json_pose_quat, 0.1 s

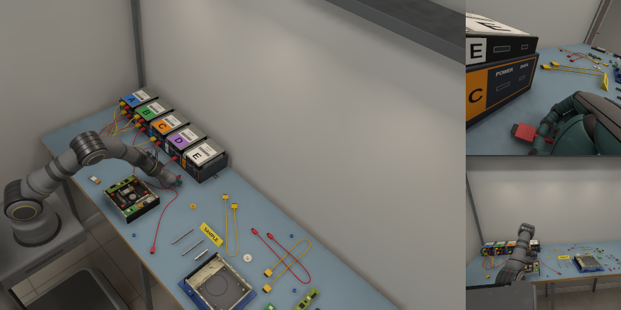R 585 -87 -2, 48 4 -87, 16 -99 5, 0, tips 15 28 89, 17 40 91, 5 36 60. Base. Camera -29 -872 1203, 54 44 -72, 71 -70 10
{"arm": {"position": [0.585, -0.087, -0.002], "rotation": [0.002, 0.965, 0.083, 0.251], "gripper": 0.000, "thumb": [0.015, 0.028, 0.089], "index": [0.017, 0.040, 0.091], "middle": [0.005, 0.036, 0.060]}, "base": [0.000, 0.000, 0.000]}

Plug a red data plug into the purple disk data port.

{"arm": {"position": [0.586, -0.087, 0.000], "rotation": [0.003, 0.965, 0.083, 0.251], "thumb": [0.015, 0.036, 0.086], "index": [0.018, 0.034, 0.086], "middle": [0.005, 0.036, 0.057]}}
